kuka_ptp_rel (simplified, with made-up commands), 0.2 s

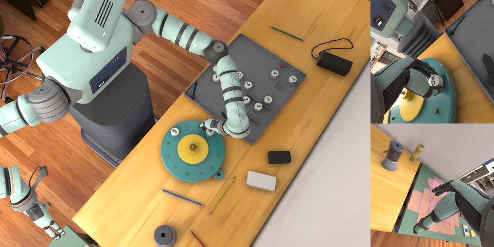R joints 126 141 -95 131 -121 88 -170, 361 -482 262, 1 0 -100, 94 -34 1, 81, tips 13 -10 103, 18 89 104, 3 90 105. L joints 90 36 -77 60 161 -124 -80, 529 119 47, 0 0 -100, 97 24 0, 25, tips 13 -21 104, 20 -57 105, 4 -59 105. Torso joints 157. Base. Camera 718 -310 1198, -23 31 -92, 79 61 1

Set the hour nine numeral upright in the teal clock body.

L: PTP_REL {A1 -0.47, A2 -0.35, A3 0.11, A4 -0.48, A5 -0.63, A6 0.23, A7 -0.47}
L: GRIP(10.0)
L: SET_thumb({thumb_x -0.2, thumb_y -0.9, thumb_z -1.1})
